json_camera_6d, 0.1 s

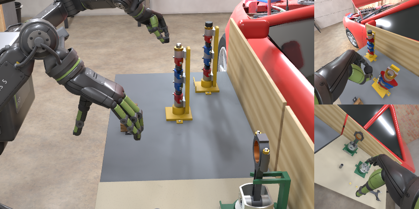R -99 49 863, 1 89 46, 100 -2 2, 96, tips 15 -12 123, 21 106 124, 4 106 125, -13 107 122, -28 104 102. L 28 -248 1625, 46 87 20, -40 40 -82, 13, tips 15 -26 124, 16 -65 126, 6 -45 63, -10 -43 56, -22 -42 51. Base. Camera 816, -2 -89 -46
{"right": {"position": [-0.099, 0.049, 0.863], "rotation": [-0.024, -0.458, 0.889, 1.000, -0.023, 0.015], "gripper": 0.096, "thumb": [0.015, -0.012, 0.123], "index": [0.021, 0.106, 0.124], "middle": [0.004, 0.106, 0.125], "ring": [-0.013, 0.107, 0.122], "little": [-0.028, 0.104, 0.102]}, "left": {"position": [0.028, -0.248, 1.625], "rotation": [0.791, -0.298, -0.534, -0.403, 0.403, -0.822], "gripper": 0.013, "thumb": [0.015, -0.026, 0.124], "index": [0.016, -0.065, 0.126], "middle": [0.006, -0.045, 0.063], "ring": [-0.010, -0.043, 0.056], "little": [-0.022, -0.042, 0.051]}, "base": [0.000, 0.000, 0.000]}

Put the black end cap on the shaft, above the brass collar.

{"right": {"position": [-0.099, 0.049, 0.863], "rotation": [-0.024, -0.459, 0.888, 1.000, -0.022, 0.016], "gripper": 0.096, "thumb": [0.015, -0.012, 0.123], "index": [0.021, 0.106, 0.124], "middle": [0.004, 0.106, 0.125], "ring": [-0.013, 0.107, 0.122], "little": [-0.028, 0.104, 0.102]}, "left": {"position": [0.033, -0.255, 1.586], "rotation": [0.768, -0.276, -0.579, -0.454, 0.404, -0.794], "gripper": 0.000, "thumb": [0.017, -0.045, 0.119], "index": [0.018, -0.048, 0.120], "middle": [0.006, -0.045, 0.063], "ring": [-0.010, -0.042, 0.056], "little": [-0.021, -0.041, 0.051]}, "base": [0.000, 0.000, 0.000]}
